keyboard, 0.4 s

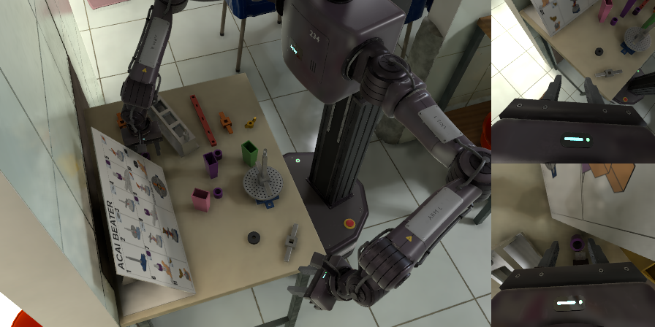R -301 1214 865, 0 100 1, -95 0 -30, 56. L 127 1056 396, -55 77 33, 51 0 86, 44. Base. Camera 1240, 0 83 56, 100 0 0

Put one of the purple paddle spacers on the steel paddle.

R> d1 f8 x40
